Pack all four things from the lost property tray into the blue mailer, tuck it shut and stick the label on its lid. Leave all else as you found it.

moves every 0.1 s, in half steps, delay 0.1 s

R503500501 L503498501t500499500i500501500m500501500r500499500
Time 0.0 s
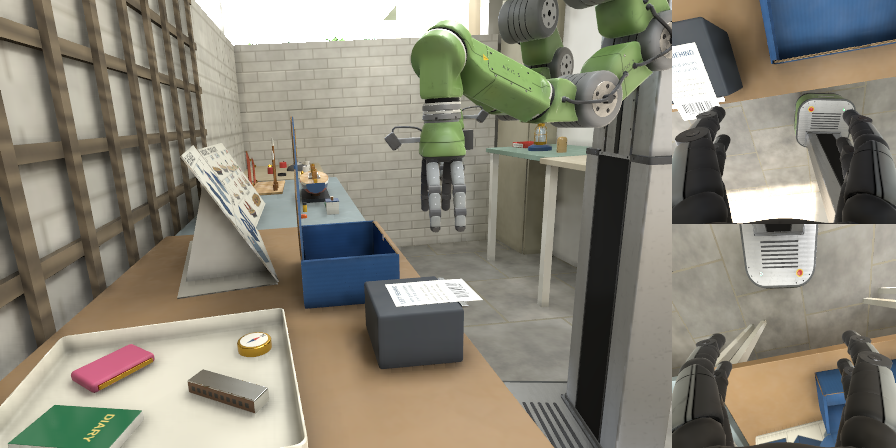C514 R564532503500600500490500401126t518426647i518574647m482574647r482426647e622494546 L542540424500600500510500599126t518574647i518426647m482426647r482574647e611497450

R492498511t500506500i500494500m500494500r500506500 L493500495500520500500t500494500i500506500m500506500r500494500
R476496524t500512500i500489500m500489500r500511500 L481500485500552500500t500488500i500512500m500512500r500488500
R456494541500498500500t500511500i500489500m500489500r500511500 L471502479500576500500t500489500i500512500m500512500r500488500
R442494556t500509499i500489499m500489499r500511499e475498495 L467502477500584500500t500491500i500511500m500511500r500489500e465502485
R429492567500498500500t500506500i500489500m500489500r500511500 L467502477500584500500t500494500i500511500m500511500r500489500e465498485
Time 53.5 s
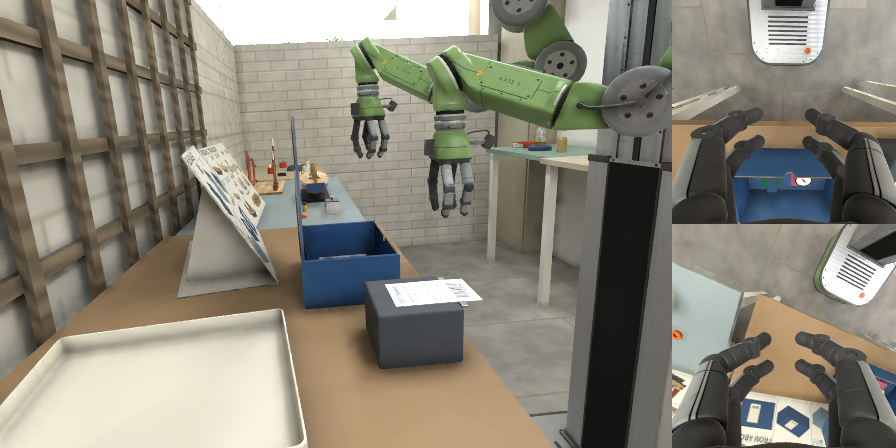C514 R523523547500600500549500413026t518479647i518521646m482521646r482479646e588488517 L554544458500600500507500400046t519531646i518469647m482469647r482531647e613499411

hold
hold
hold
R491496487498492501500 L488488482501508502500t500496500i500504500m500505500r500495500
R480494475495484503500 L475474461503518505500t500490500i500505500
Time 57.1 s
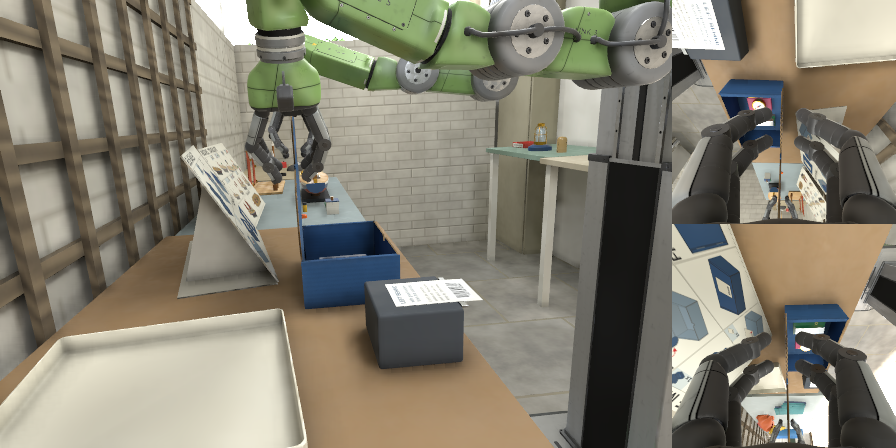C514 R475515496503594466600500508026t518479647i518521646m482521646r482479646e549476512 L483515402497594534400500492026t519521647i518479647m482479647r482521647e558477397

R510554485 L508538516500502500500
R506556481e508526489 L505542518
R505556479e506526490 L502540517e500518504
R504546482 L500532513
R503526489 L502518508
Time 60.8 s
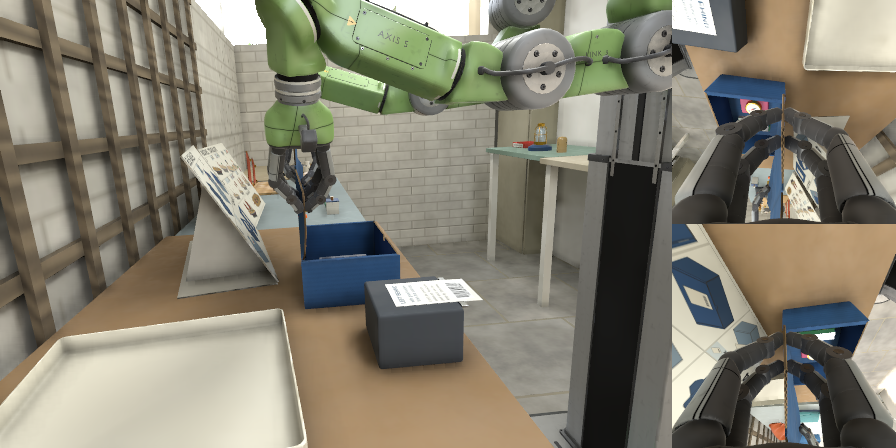C514 R479532490496594466599500488000t518494647i518508646m482508646r482494646e558490509 L486527407490594533404500473000t519506647i518492646m482492647r482506646e566488400

R528498494500550500500 L525498509502450499500
R528498492500550500500 L523498513502450499500
R526498489500550500500 L521498514500450500500
R524500485500550500500e521514493 L520498516500450500500e538524516
R523500483499550498500 L518498517502450499500
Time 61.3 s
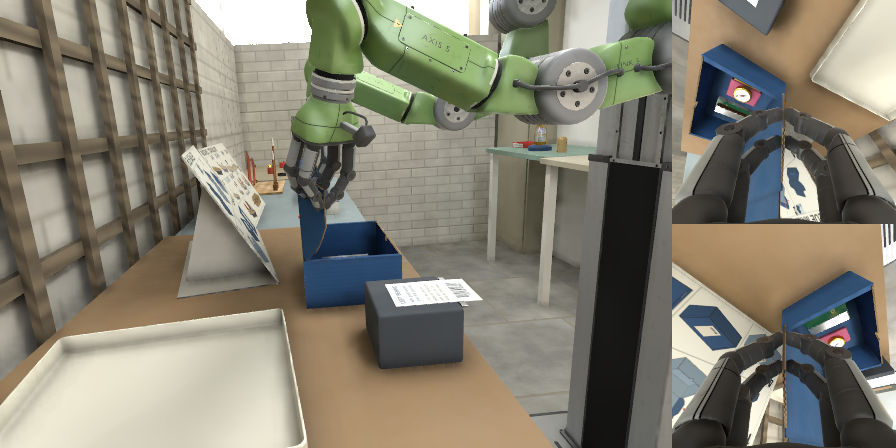C514 R485532488481594472584500446000t518494647i518508646m482508646r482494646e570498507 L491527410477594525426499433000t519506647i518492646m482492647r482506646e578494404

R522498482498550501500 L518498520502450499500
R521498480498550501500 L516498521500450500500
R520500478500550500500 L514498522500450500500
R517500477500550500500 L512500523501450502500
R515500476500550500500 L510498524501450502500
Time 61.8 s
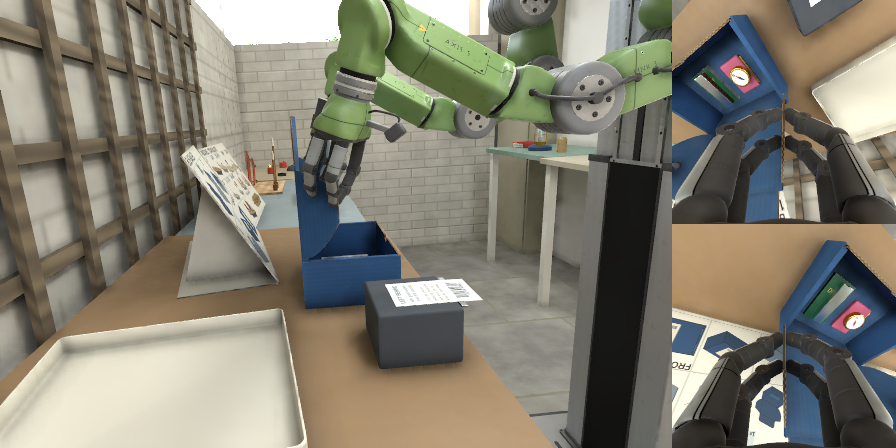C514 R490532484471594483551501414000t518494647i518508646m482508646r482493646e579503504 L495527415468594512464500407000t519506647i518492646m482492647r482506647e586497409

R512498476498550501500 L509498525502450499500
R509498475498550501500 L507498526502450499500
R506498474499550498500 L504498525500450500500
R506498477499546498500 L503498523500454500500
R503500480500536500500 L500498518500464500500
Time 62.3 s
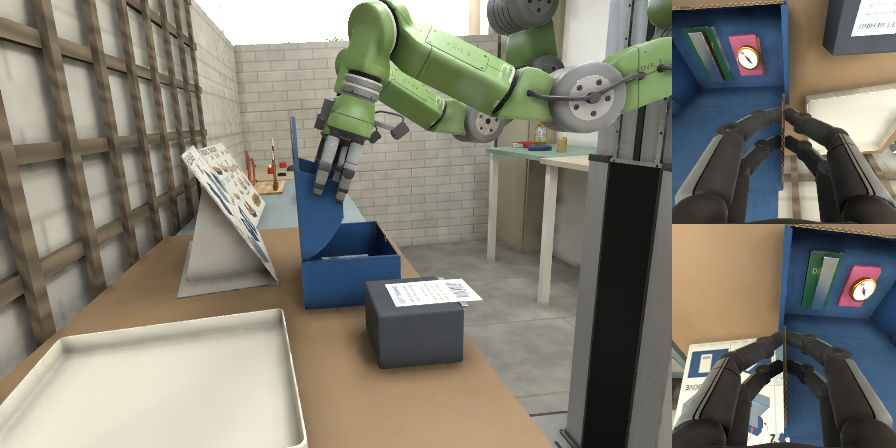C514 R492532478467594497509500400000t518494647i518508646m482508646r482493646e580504500 L496527420466594497508500400000t519506647i518492646m482492647r482506647e588496413

R507502487499524507500 L504500512500476504500
R512504496499510514500 L510502506500490509500
R519508501500500525500 L520506503499500514500
R524512503498498535500 L526510502500502521500
R526516502498498542500 L530512502500502525500
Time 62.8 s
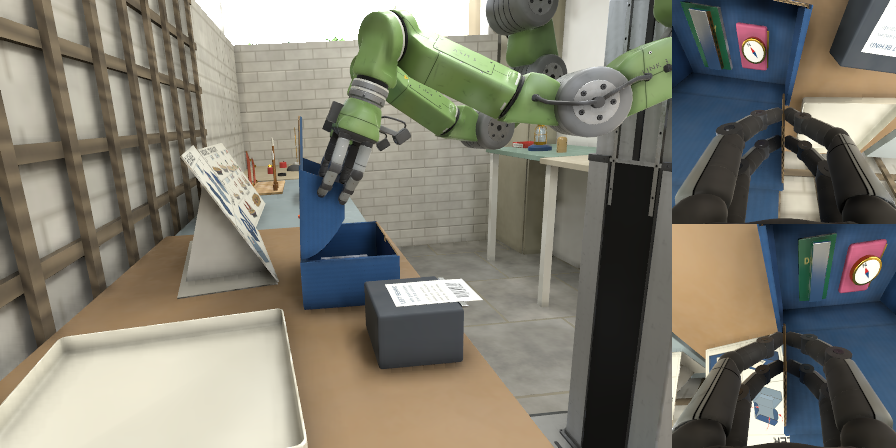C514 R494533477452588500499500400000t518494646i518508646m482508646r482493646e590511501 L498528422457590493517501402000t519506647i518492646m482492647r482506647e596500413

R526518502498498544500 L530514500498502526500
R524520503498498544500 L526516502497502524500
R522522504498498544500 L523518501497502524500
R520524503499498546500i500489495 L523518501498502526500
R518526504499498546500 L523520501498502526500
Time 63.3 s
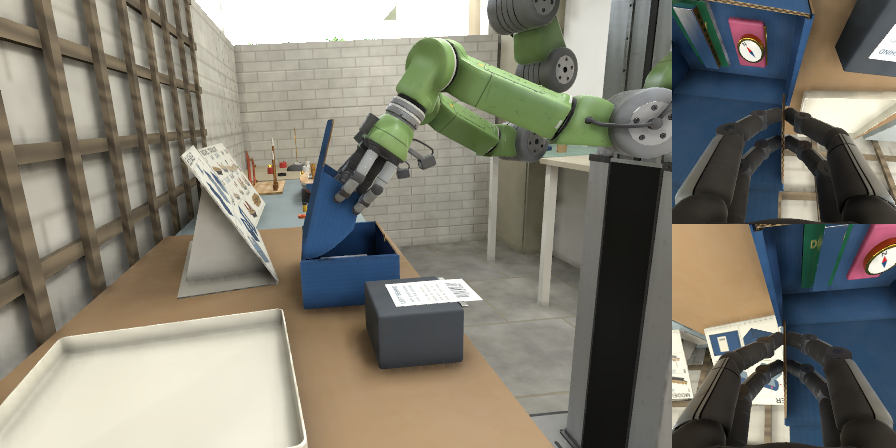C514 R499537477423563499500498400000t518494646i518508646m482508646r482493646e614519512 L504533422438578492515502401000t519506647i518492646m482492647r482506647e614508409

R518526504499496546500 L523520501497502524500
R518526504499496546500 L523520501497502524500
R514524501498498542500 L519520501496502522500
R512522501498498535500 L514516501499502519500
R506514499499498523500 L509510500499502512500
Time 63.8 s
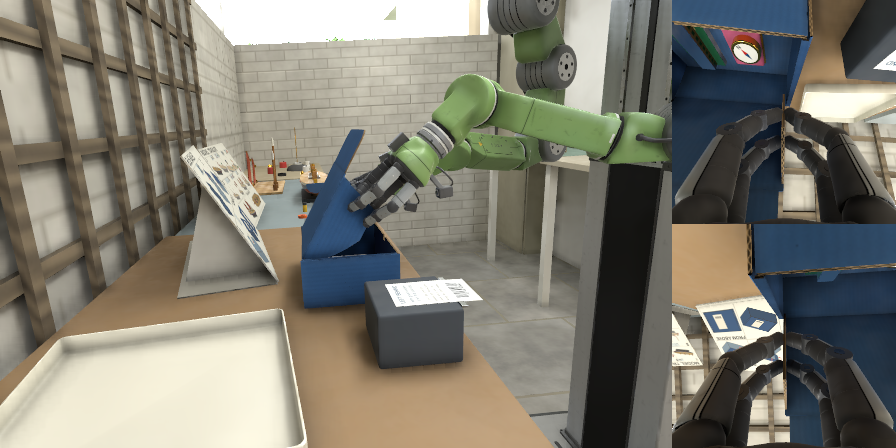C514 R503542478406533496503497400000t518494646i518508645m482508647r482494646e627520521 L509537422423563492513502401000t519506647i518492646m482493647r482506647e629511404

R502508499 L504504500
R500504500
hold
hold
Rt500514493i500483492m500481489r500518490 L503498501t500495498i500506498m500508497r500494498
Rt500517491i500479490m500477487r500522488 L504496500t500500499i500501500m500501500r500499500
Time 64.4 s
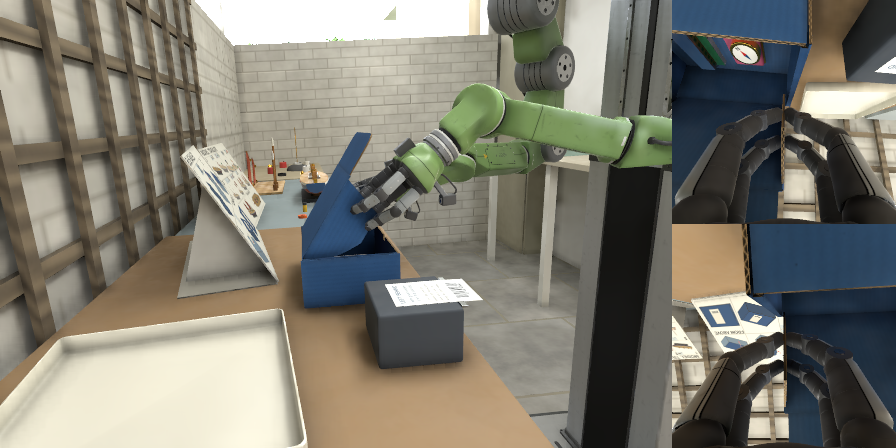C514 R503543478404529495504497400000t518495646i518508645m482508646r482493646e628520522 L510538422422562492512502401000t519506647i518492646m482492647r482507647e631511404

Ri500478489r500522487 L505494502t500501500i500499500m500499500r500501500
L510490502t500501500i500498500m500498500r500501500
L522480504t500501499i500497499m500498499r500502499
L537470505t500502499m500497499r500502499
L545464508498502501500t500509499i500492500m500492500r500508499
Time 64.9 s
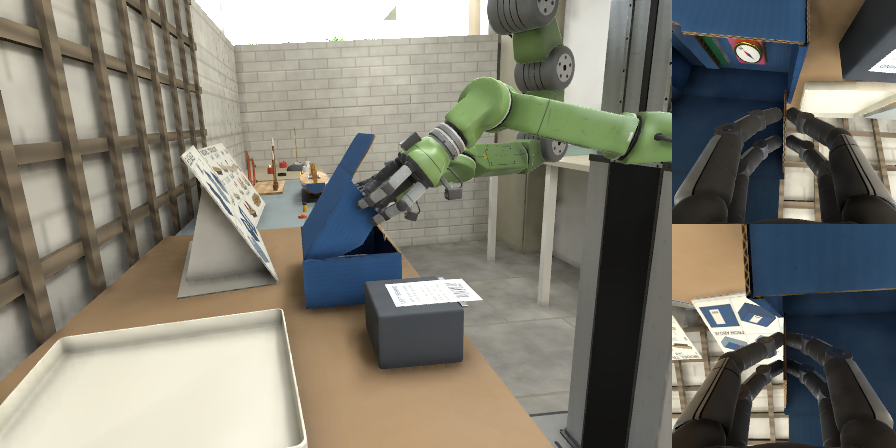C514 R503543478404529496504497400000t518495646i518508645m482507646r482494646e628520522 L514534423422562492512503401005t519510647i518489646m482490647r482510647e634509402

Re500498500 L542462511491506500500t500515499i500487501m500487500r500514499e520500478
Re500496500 L533466512472520499500t500518500i500482501m500484500r500517500e508508482
Re500496500 L523472513452536499500t500513500i500485500m500486500r500515500e501512486
Ri500479490m500476486r500521488e500496500 L517474516442544497500i500492500r500509500e496508488
L515474519439546496500r500504500
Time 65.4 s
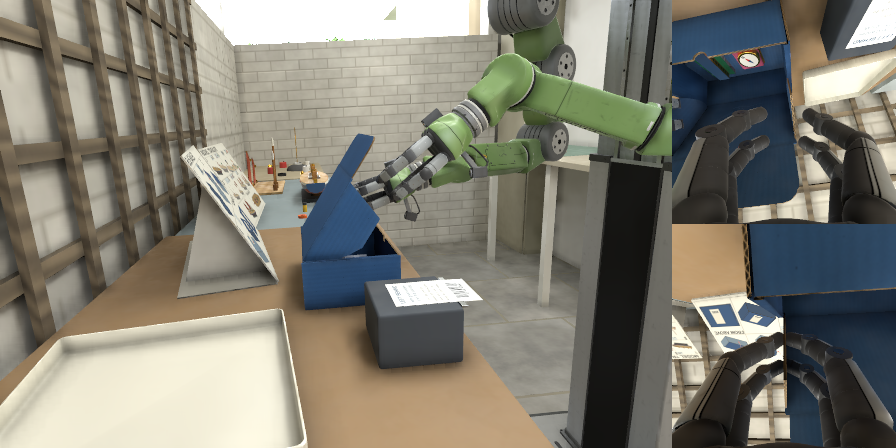C514 R503543478404529496504498400000t518495646i518508645m482508646r482494646e628519521 L522525426420560492489473404043t519529647i518471647m482472647r482529646e637510397

L515472519439546496500
R501498502499500503500 L515472519439544496500
Re503498501 L515472519440544498500e489506492
L513472520442546497500e488506495
L512472518439546496500e488500495
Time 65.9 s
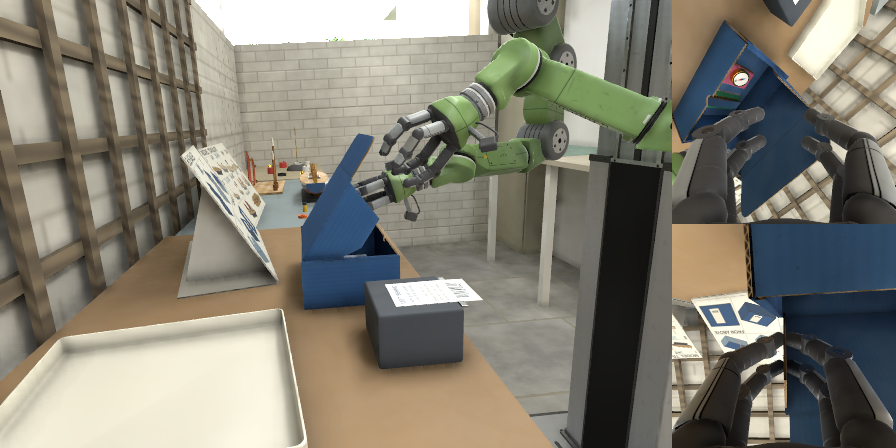C514 R503543478404529496504498400000t518495646i518508645m482507646r482494646e628519521 L526518431419558493455430444044t519530647i518470647m482470647r482530646e635510395

L510472519440544498500e487496498
L506474520446542497500e485500501
Re500510500 L496474518453536498500e491498505
Re500508500 L477470521472522499500e464504530
L457466525
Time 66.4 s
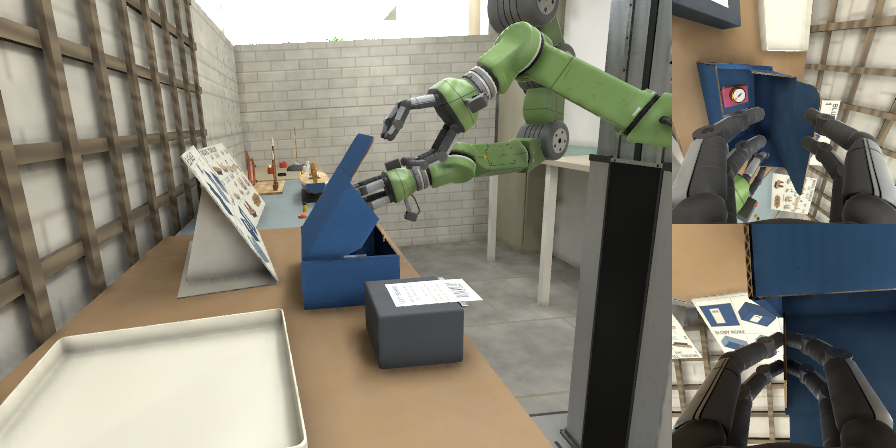C514 R503543478404528496504498400000t518495646i518508646m482507646r482494646e628519522 L525511436418557495443418496044t519530647i518470647m482470647r482530646e630510397

L443474526
R498500501 L442494522
L454518511
L471534502
L499534498
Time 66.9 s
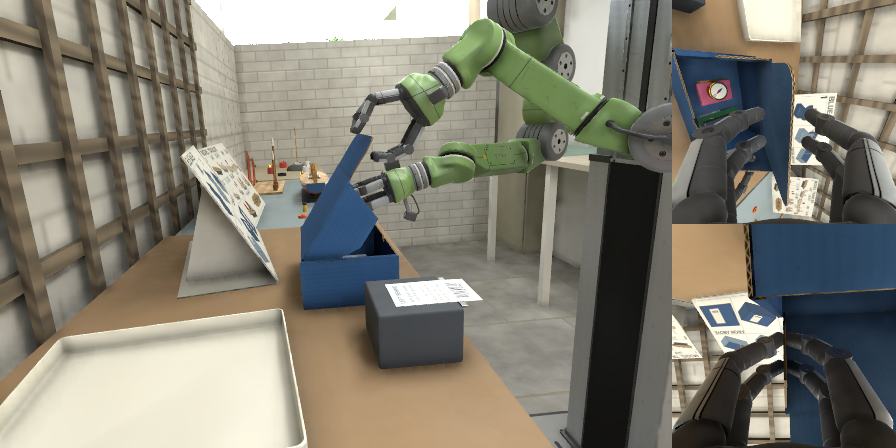C514 R503543478404529496504498400000t518495646i518508645m482507646r482494646e628519521 L512512441418558495442418496044t519530647i518470647m482470647r482530646e619512406

L522524499
L530522502
L526522502
L522524502
L519526501
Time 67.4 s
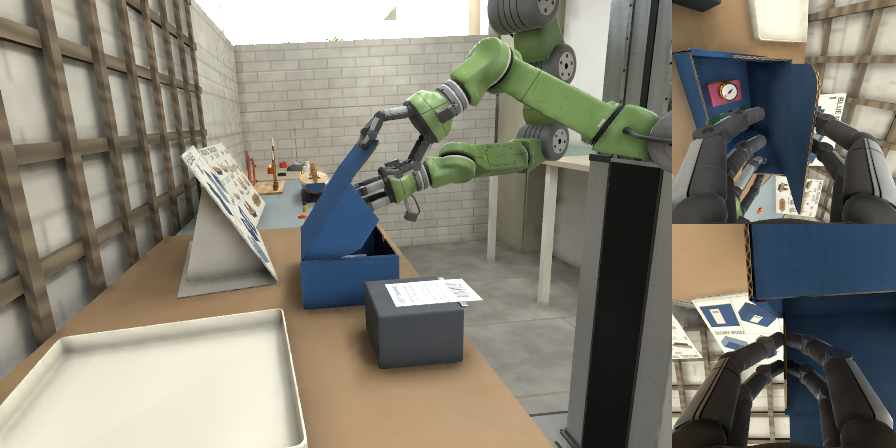C514 R503544478404529496504498400000t519495646i518508646m482507646r482494646e628519521 L518518441418557495443418496046t519532647i518470647m482470647r482532647e625512401

L516528500t500498500r500497500
L513532500i500502500m500502500r500497500
L509534500499500498500t500493499i500509498m500509498r500490498
L506536499t500487497i500517496m500517496r500481496
L503536501t500484496i500519494m500519494r500477494
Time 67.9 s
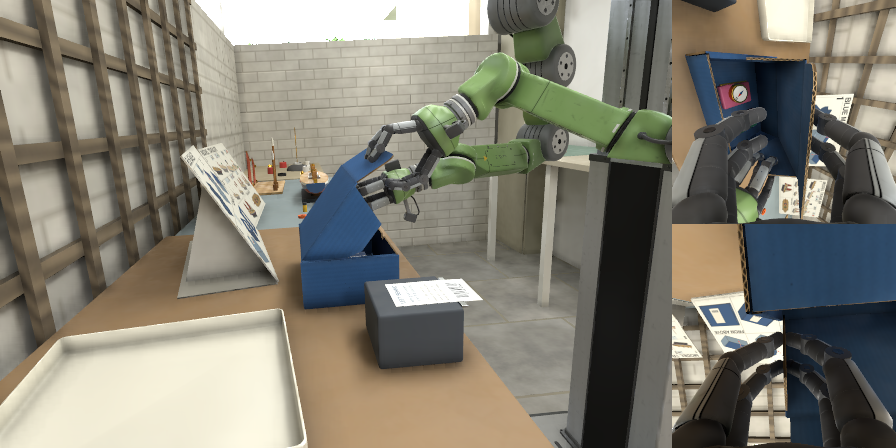C514 R503544478404528496504498400000t519494647i518507646m482507646r482494645e628519521 L520524441418557495444418496036t519530646i518478645m482478645r482530646e628513398

L500536500t500491498i500509497m500509497r500485497
L497530499i500502500m500502500r500492499
L497522499t500499501i500496503m500496503r500496500
L499514498t500501501i500495503m500495503r500498501
Lt500502501i500494502m500494502r500498500
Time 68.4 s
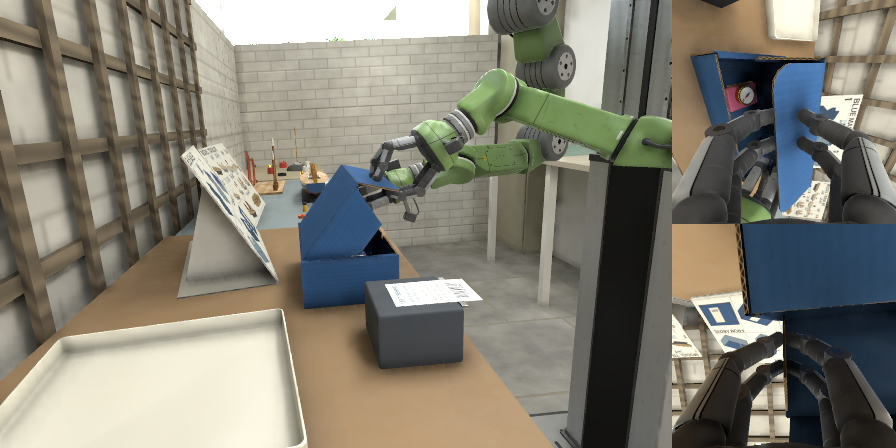C514 R503543478404527496504498400000t519494647i518507646m482507646r482494645e628519521 L520529441418557495443418496021t519522645i518485644m482485644r482524645e629513397

Li500495501m500495501r500499500
Lt500502500i500496501m500496501r500499500
Li500497501m500497501r500499500
Rt500514493i500485492m500481490r500515492 Li500497501m500497501
Rt500505498i500495498m500493497r500505498 L499506498t500502500i500496500m500496500r500499500
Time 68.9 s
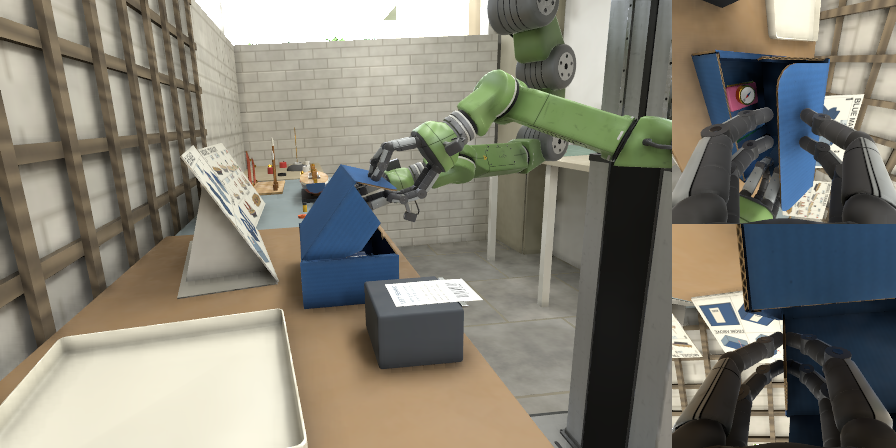C514 R503543478404528496504498400000t519494647i518508646m482507646r482494645e628519521 L520529441418557495443418496031t519526646i518479646m482479646r482527646e629513397

Rt500499500i500501500m500501500r500499500 Lt500504501i500493501m500492501r500502501
Rt500499500i500501500m500501500r500499500 Lt500505501i500491501m500491501r500503501
Rt500498500i500502500m500502500r500499500 Lm500492500r500503500
Rt500498500i500502500m500502500r500499500 Lt500502500i500495500m500495500
Rt500494499i500505500m500505500r500495499
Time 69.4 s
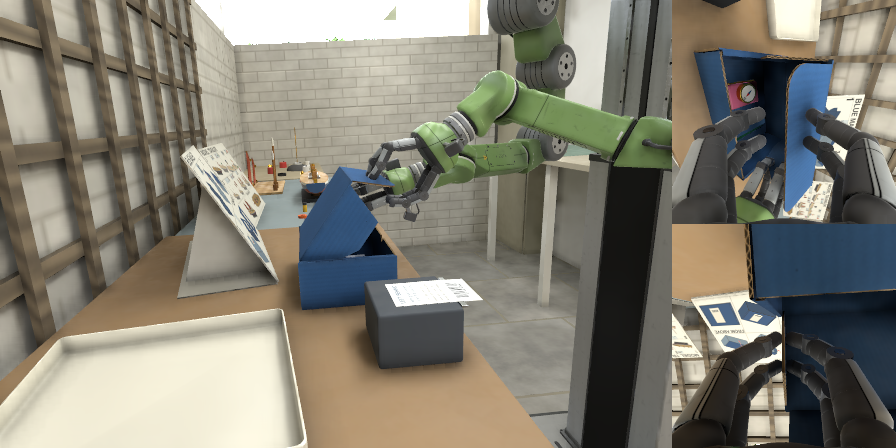C514 R503543478404528496504497400004t519490647i518510646m482510646r482491646e628519521 L520530441418557495443418496046t519532647i518470647m482469646r482532647e629514397

Rt500487499i500511500m500511500r500487500 Lm500499500
Rt500486498r500485499 Lr500499500
Rt500491499r500490500 Lt499499500
Rt500498500r500497500 Lr500498500
Rt500502501r500501501
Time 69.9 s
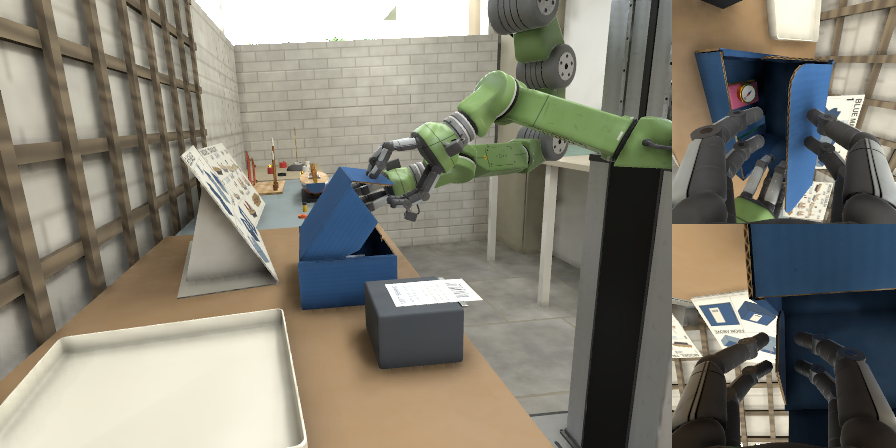C514 R503543478404528496504497400028t519476646i518520646m482520646r482477646e628519521 L520530441418557495443418496048t518533647i518469647m482468647r482533646e629514397

Rt500503501
Lr500497500
R504500500 Lt500498500
R523500501 L499504498
R548500504 L502506499t501498500
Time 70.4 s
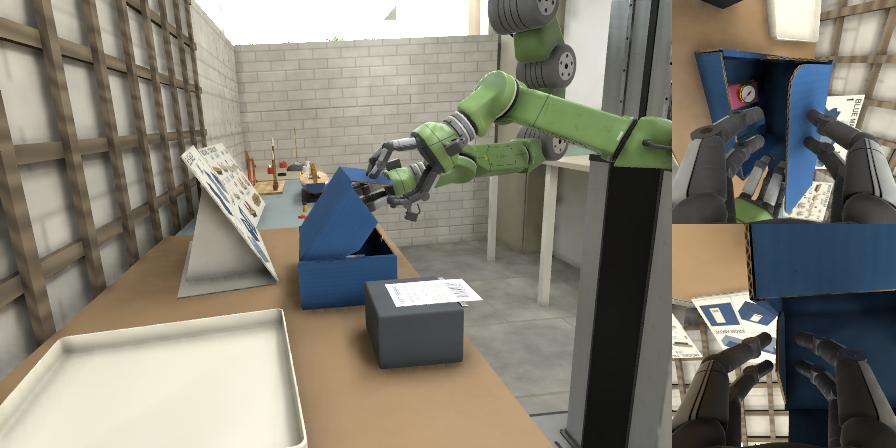C514 R505543478404528496504498400026t519479647i518521646m482521646r482479647e629519523 L520530441418557495443418496048t518532647i518469647m482468647r482532646e629514397

R573498509499500498500 L502508499
R587496519502498495500 L502506499r500497500
R578490540505494479500 L502506499
R562482560507492462500 L502506499
R540466558506492456500
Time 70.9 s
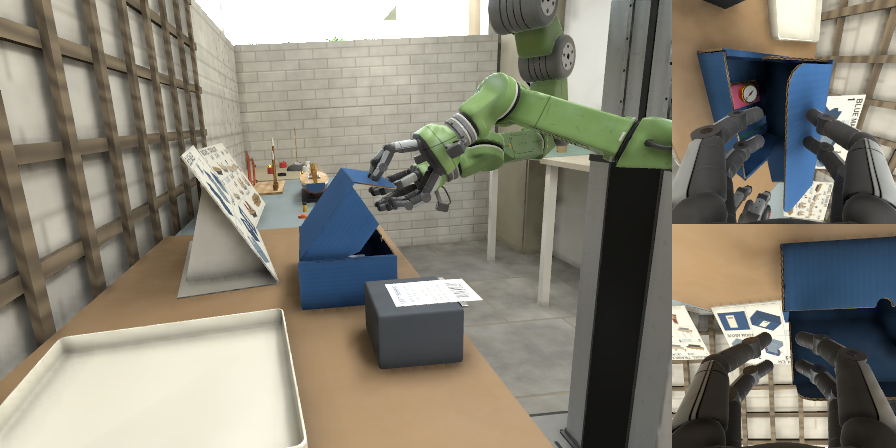C514 R524542487410542494507500400026t519479647i518521646m482521646r482479647e644508534 L521531441418557495443418496047t519531647i518469647m482468647r482532647e630513396

R515450542505492454500e535480418 L499506498
R494440526505492454500e476516408
R472432511505492454500e409538422
R453426500506496456500
R442422493506500456500
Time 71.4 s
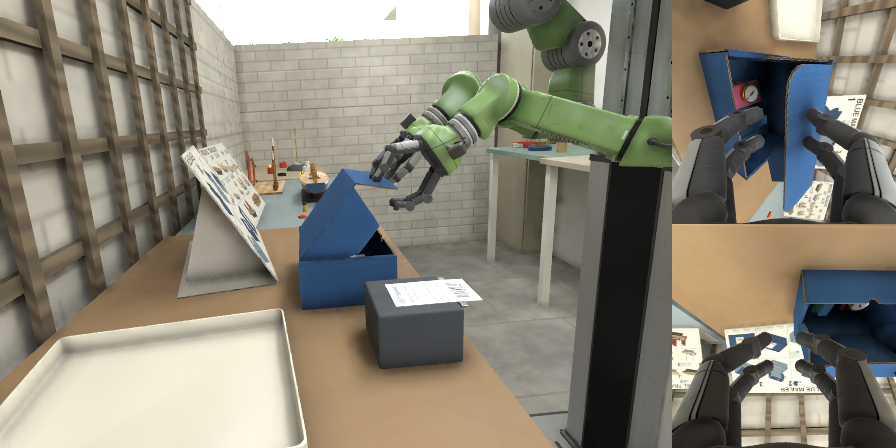C514 R523527493433574492513501401026t519479647i518521646m482521646r482479647e634510514 L521531441418557495443418496047t519531647i518469647m482468647r482531647e630512396

R438426485505502454500 Lt499499500
R434430478505502454500
R426440463504500457500 Le497514504
R418456444503500462500
R417478429502500470500 Lt501500500
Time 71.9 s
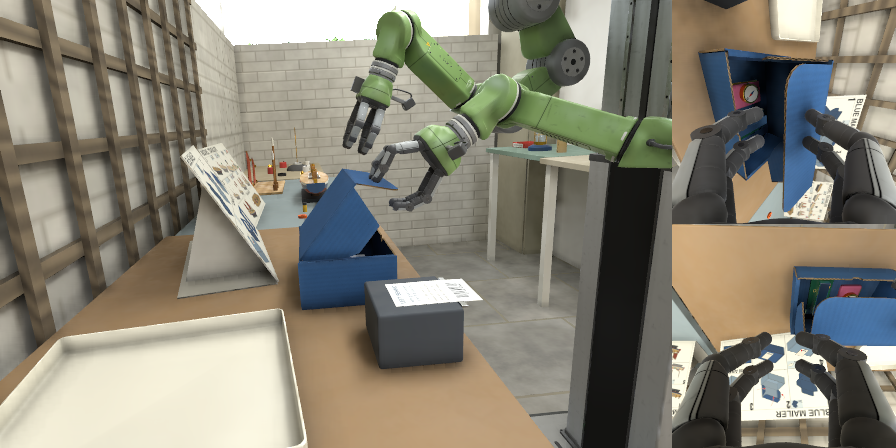C514 R506511485466594496512500401026t519479647i518521646m482521646r482479647e588495503 L521531441418557495443418496046t518531647i518469647m482468647r482531646e630514396

R418502419503500476500 Lr500499500
R418516414502500478500 Lt500501500
R420520413503500480500
R425526415501500481500
R434538419501500481500
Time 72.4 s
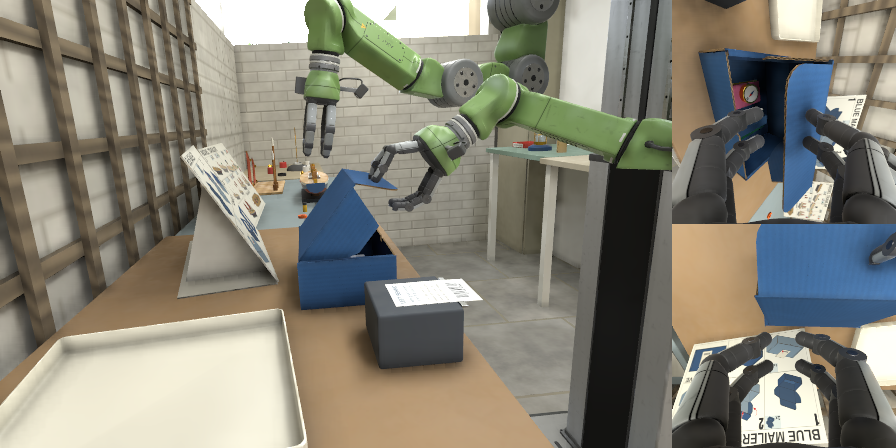C514 R485515464488599499512501401026t519479647i518521646m482521646r482479647e559482490 L521531441418557495443418496047t518531646i518469647m482468647r482531646e630514396

R452554431501500488500
R474566446
R492578459
R503582467
R505578470
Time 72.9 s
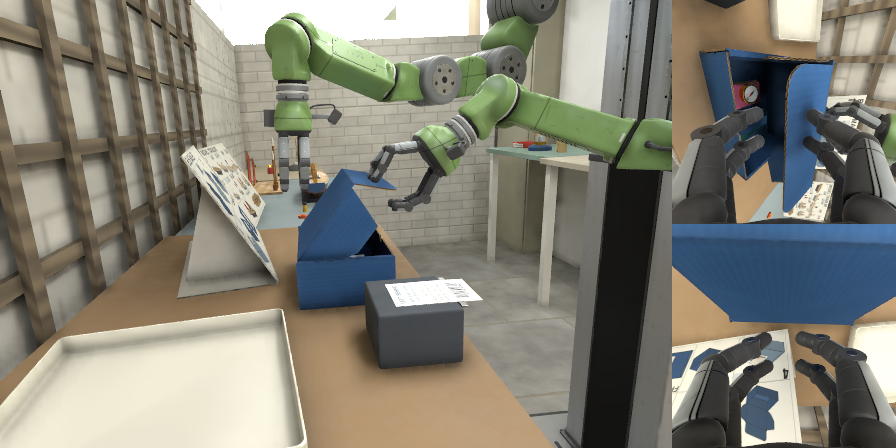C514 R478531450494600500512501401026t519479647i518521646m482521646r482479647e551485482 L521531441418557495443418496048t518532646i518469647m482468647r482532647e630514396

R506568477498500501500
R503544485 L500502500
Lt501499500
hold
hold
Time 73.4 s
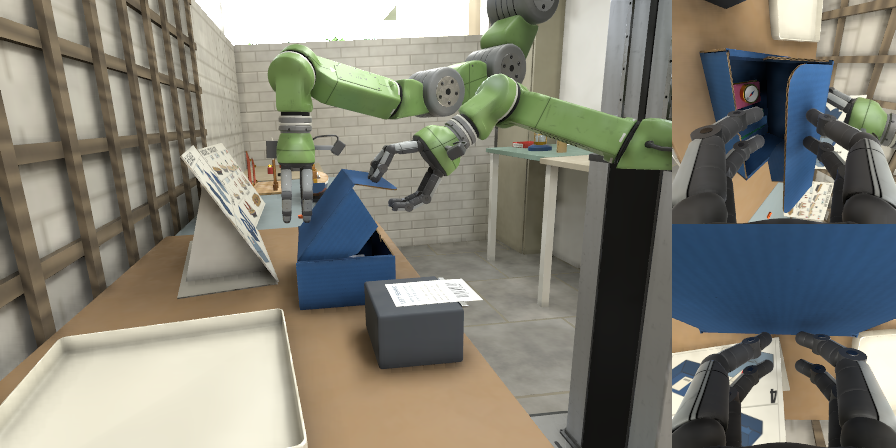C514 R479541446494600499513500401026t519479647i518521646m482521646r482479647e551489480 L521531441418557495443418496047t519532646i518469647m482468647r482532647e630514396

R508506514498508501500
R510510524499512503500
R510510519 L500508500
R508506507500504500500 L497514499
R507504501 L495520498t499499501
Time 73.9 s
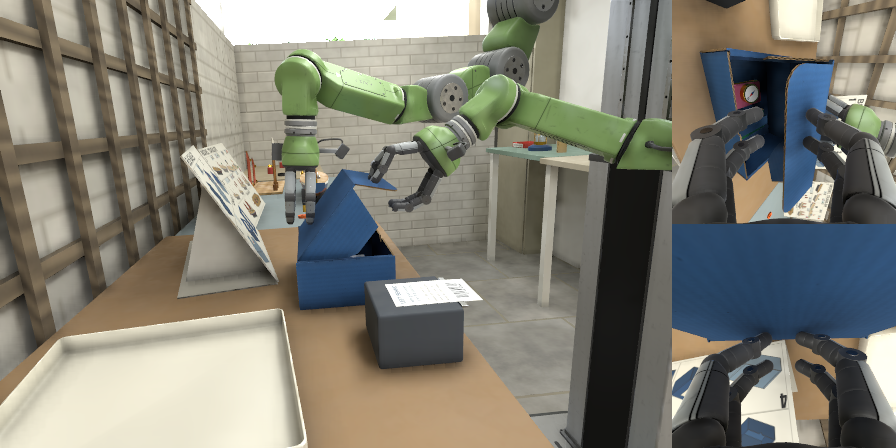C514 R480543450492600499507500400025t518480647i518521646m482521646r482479647e554492483 L521532441418557495443418496047t519531646i518469647m482468647r482531646e630514396

Rt500499500 L492526498r500498501
R505502502 L491530500
R505504502 L491530500t500501500
R507506501i500501501 L494528501
R509506500 L496528500
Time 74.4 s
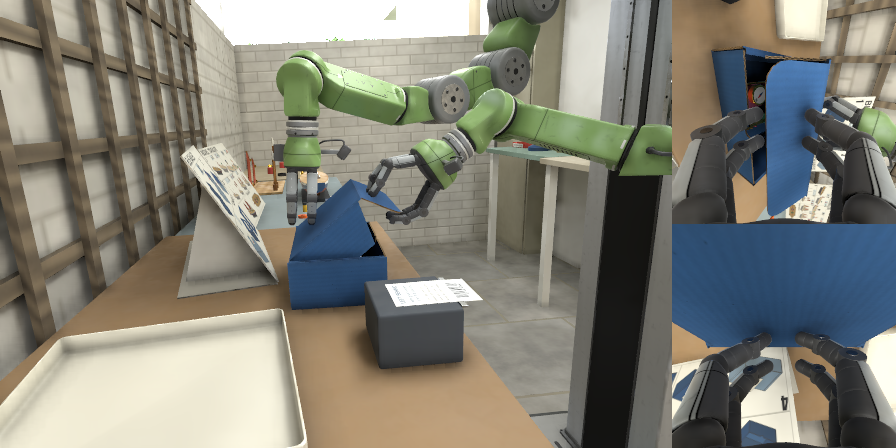C514 R481544450493600499506500400026t518479647i518520646m482521646r482479647e554493483 L519538441418557495443418496047t518531647i518469647m482468647r482530647e630515396

R508504502 L497526499r500500501
R507502501 L500524500
R507504501 L505526502r500499500
R509506500 L507528501
R510508502 L509530500t500500499
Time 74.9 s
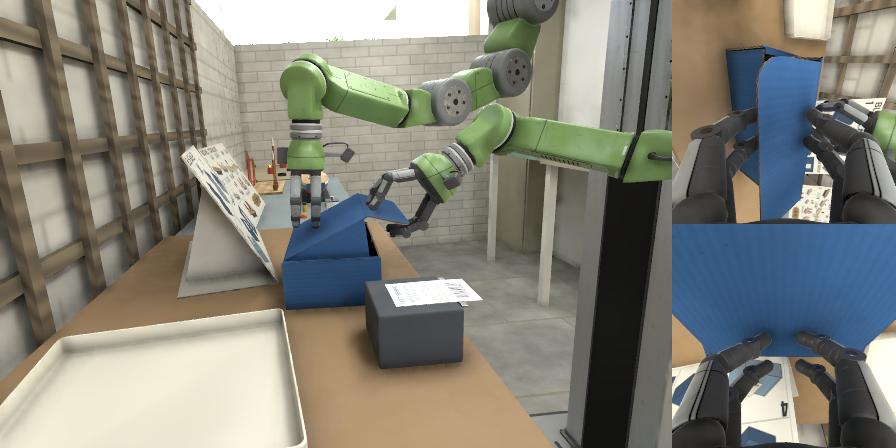C514 R483545450493600499506500400027t518479647i518521647m482521646r482479647e556494483 L520545441418557495443418496047t518531647i518469647m482468647r482532647e631515396

R510508502 L510530502
R508506502 L510530502
R508506502 L510532502
R508508502 L510530502t500500501
R507508501 L510526502r500499499
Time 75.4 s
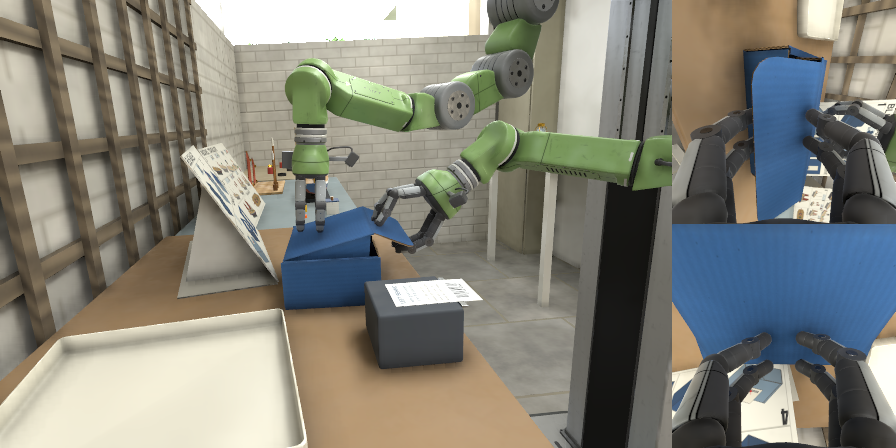C514 R485547450493600499506500400027t518479647i518521647m482521646r482479647e558496484 L523553441418557495443418496047t518531646i518469647m482468647r482532647e632516394

R505506502 L508520502
R505504502 L508514502
R505504502 L511504503r500497499
R504504500 L516496500
R505508502 L519490501
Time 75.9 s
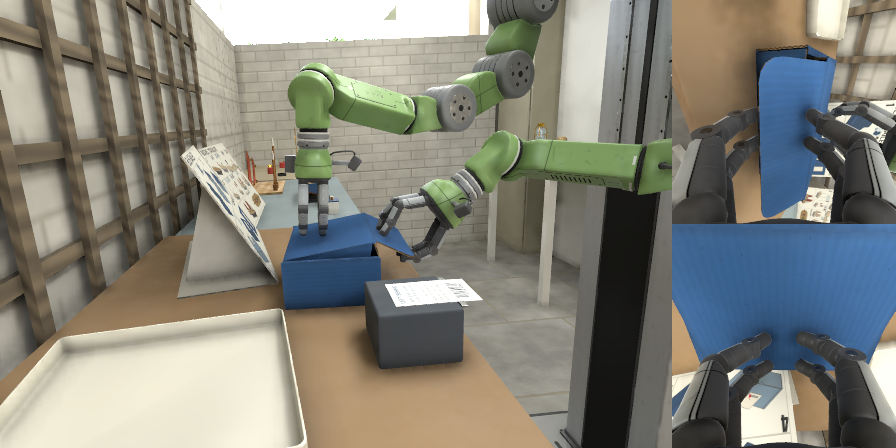C514 R486549450493600499506500400026t518479647i518521647m482521646r482479647e559497484 L525555441418557495443418496047t518531647i518469647m482468647r482531646e633515392

R508512502 L522490502r500500501
R508516502 L522490502500500504500
R508518502 L518492504500500509500
R508518502 L516494505498500513500
R508518502 L516492505497500515500
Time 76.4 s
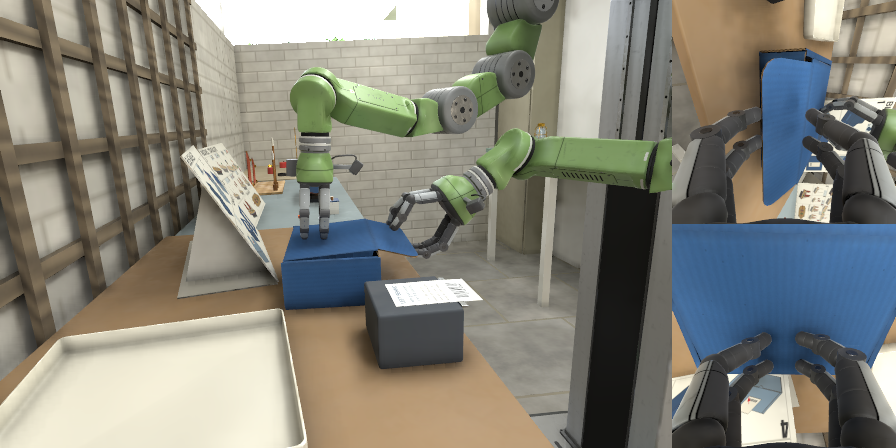C514 R486551450493600499506500400026t518479647i518521646m482521646r482479647e560498484 L530553442415553494447415497048t518531647i518468647m482468647r482531647e633514388

R508518502 L514492504498500517500m500501500
R508518502 L514492504500500518500
R508518502 L514492504500500518500
L514492504500500516500m500502500
R508520502 L506496503498500510500
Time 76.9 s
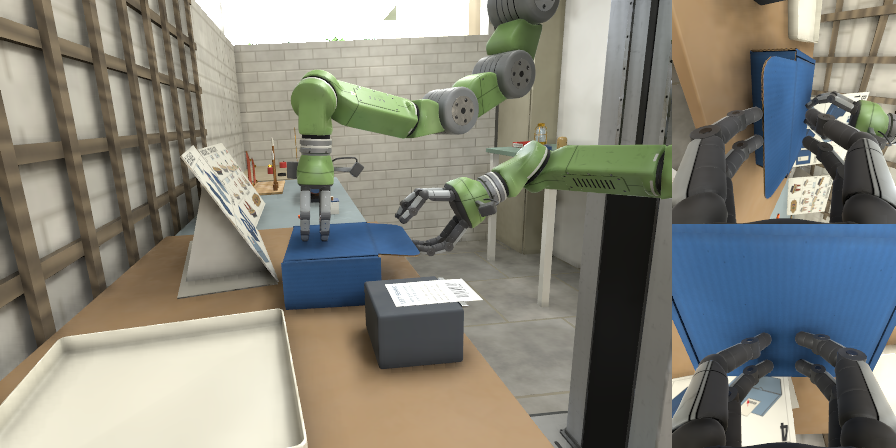C514 R486551450492600499506500400026t518479646i518520646m482521646r482479647e559498484 L533551442408539494461408498048t518531647i518468647m482467647r482531647e631514382

R508514502t501501501 Lm500503500
R506494503 L501500502
R504464503
R499424503i500501501 Lm500503499
R498402501 Lm500500499
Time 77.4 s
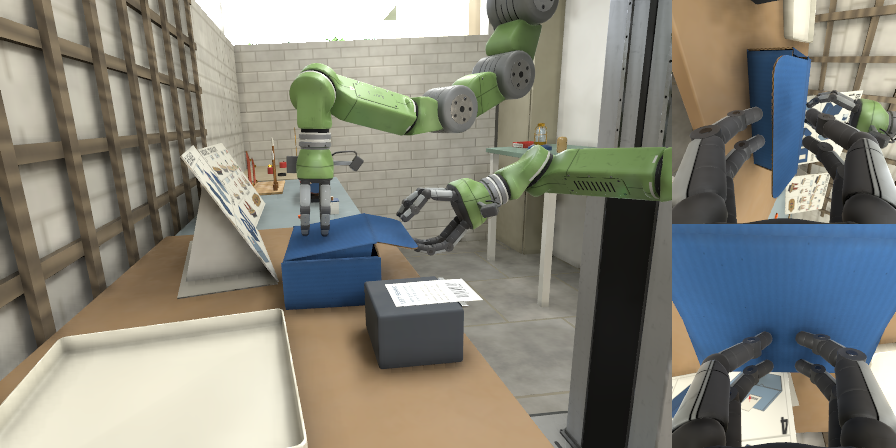C514 R486544450493600499506500400026t519480647i518521647m482521646r482479647e559496484 L533551443408538494462407498047t518531647i518468647m482470647r482531647e631515382

R498408501i500499500 Lm500499500
R498426501t499499499i500499499
R498460501
R498486501
hold
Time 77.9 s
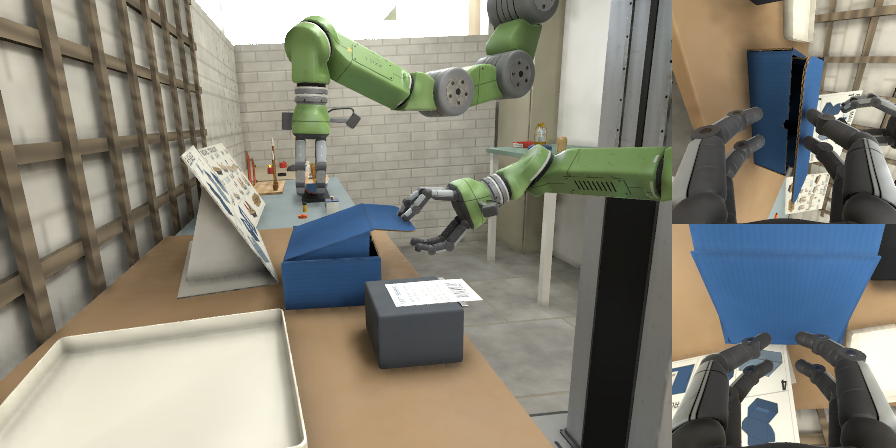C514 R486529450493600499506500400026t518479646i518521646m482521646r482479647e556489483 L533551443408538494462407498047t518531647i518468647m482469647r482531647e631514382

hold
R507504521497478504500t500497500i500504500m500504500r500497500 L499496514501502511500t500496500i500503500m500503500r500497500
R511508542492456506500t500491500i500509500m500509500r500491500 L494492526500502521500t500494500i500505500m500505500r500495500
R512510557490442507500t500486500i500514500m500514500r500486500 L493490533499504523500t500494500i500505500m500505500r500495500
R511510562491438509500t500483500i500517500m500517500r500482500 L492492536499504523500t500494500i500505500m500505500r500494500
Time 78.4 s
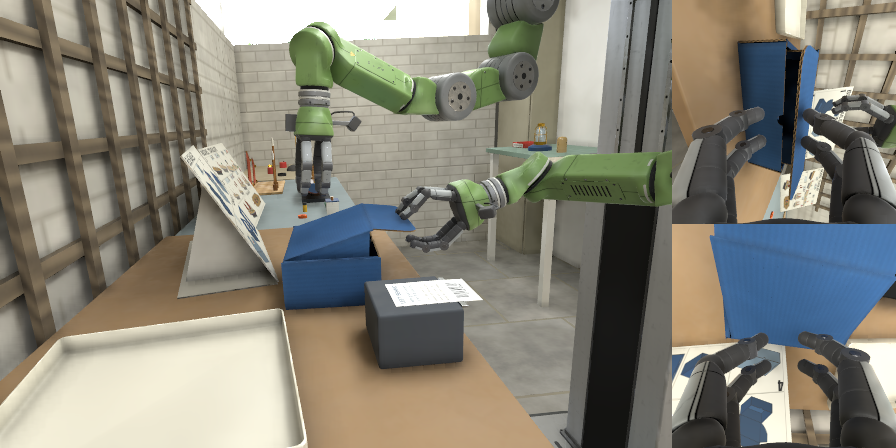C514 R487531456490599493532496405042t518471646i518528646m482528646r482472647e561492489 L531549447404527495473404499038t518526647i518472647m482473647r482527647e628516384

R510512561491438509500t500483500i500518500m500518500r500482500 L492492536499502523500t500494500i500505500m500505500r500494500
R511512560491438509500 L491492534500502525500t500494500i500505500m500505500r500494500
R510512558491436509500 L493492533500504525500t500494500i500505500m500505500r500494500
R510514558490436507500 L493494529498504522500t500494500i500505500m500505500r500494500
R509512559490436507500 L496494518499502514500t500494500i500505500m500505500r500494500
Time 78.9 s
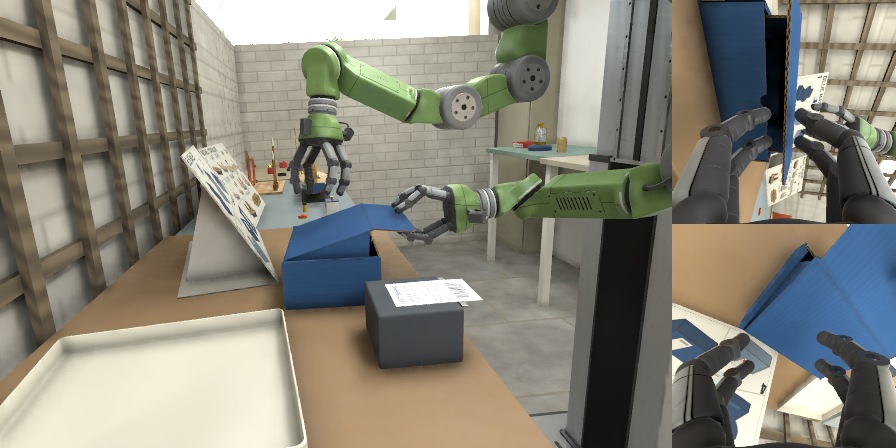C514 R489534472491597478579494439076t518454646i518545647m482546646r482454647e567497500 L529547455400506498494400500023t518517647i518479647m482479647r482519647e623520391

R509512559491436509500 Lt500494500i500505500m500505500r500494500
R510514556491438509500 Lt500494500i500505500m500505500r500494500
R509516552491438509500e498486526 L503498501t500494500i500505500m500505500r500494500e500502500
R508518541493444508500 Lt500494500i500505500m500505500r500494500
R507524530495456507500 Lt500494500i500505500m500505500r500494500
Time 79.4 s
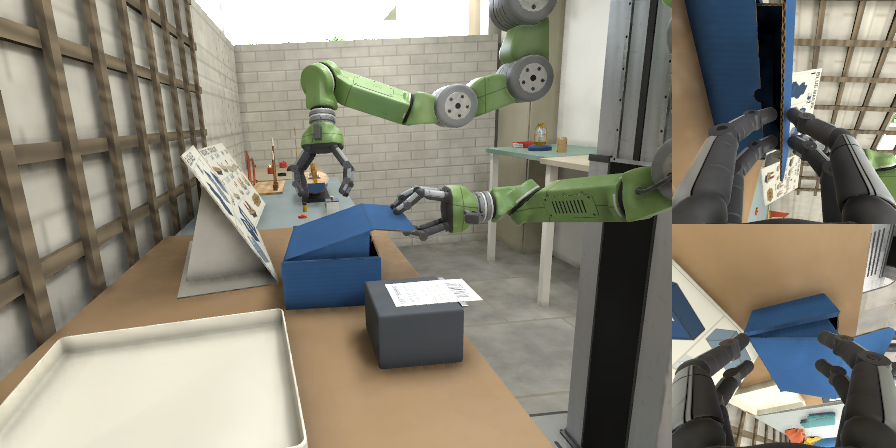C514 R491538485499594467600498491076t518454646i518546647m482546646r482454647e567495507 L529546457400503498497400500006t518508647i518486647m482486647r482511647e623521392

R504540516497474504500 Li500506500m500505500r500494500
R503554505 Li500506500m500505500
R504552495 L502500499t500497499i500502499m500502499r500498499
R504544491 Lt500491495i500510495m500510495r500490494
R502532492 Lt500484491i500518490m500519490r500481489
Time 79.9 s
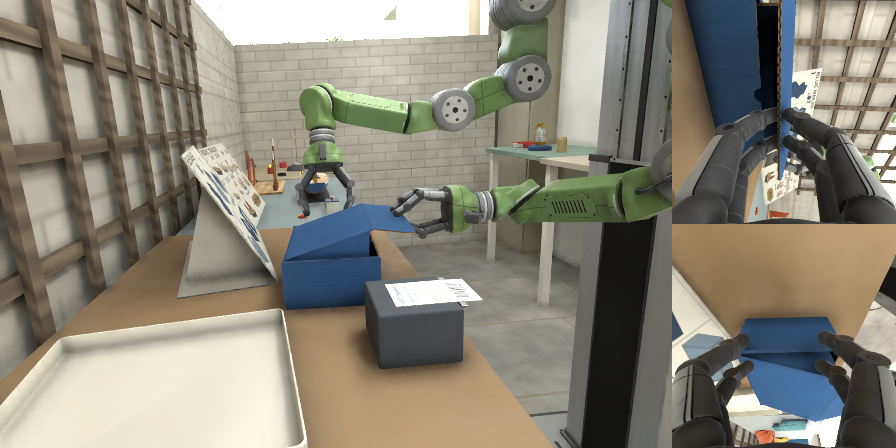C514 R492550487502594466600499502076t518454646i518546646m482546646r482454647e568498508 L529547457400503498497400500000t518505647i518490647m482490647r482506647e623521392

R503524496 Lt500481489i500524487m500524487r500476486
R502520499 Lt500482490r500478487
R502518499 Lr500479488
R504514498 Lt500483491
hold
